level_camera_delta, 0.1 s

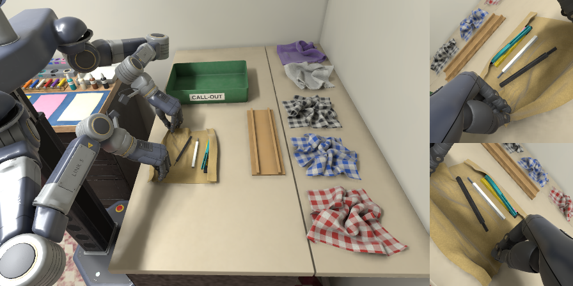R -210 608 520, 0 100 0, 98 0 21, 0, tips 15 49 124, 22 50 126, 7 48 125, -13 47 122, -28 49 109. L -195 608 715, 0 100 0, -95 0 30, 0, tips 14 -40 125, 21 -51 126, 2 -50 125, -13 -47 122, -28 -49 109. Base. Camera 641, -5 70 72, 100 7 0

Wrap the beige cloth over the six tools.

R506492499t506536478i496478489m498489494r500500500l500500500 L505492500500500500500t507459477i496524488m503510494r500499500l500500500 B500500500
